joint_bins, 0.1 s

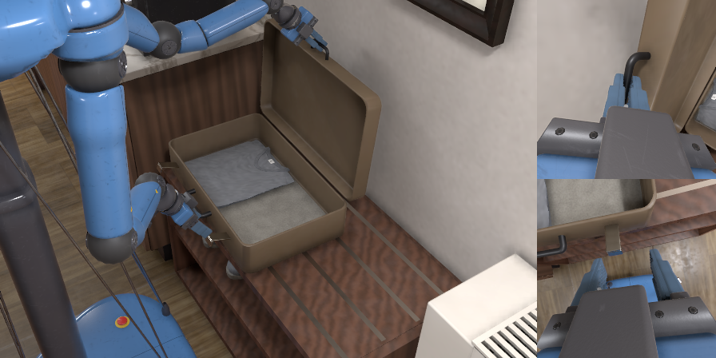R joints -56 -21 96 -32 -60 69, 316 -46 205, 55 0 -84, -1 -100 0, 60. L joints -1 45 58 9 -60 -95, 833 168 509, 68 -15 -72, -73 2 -69, 10. Torso joints 758. Camera -151 -1255 1451, 38 66 -65, 87 -50 -1

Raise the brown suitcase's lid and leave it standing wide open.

128 128 128 128 128 128 163 128 138 106 130 141 126 19 128
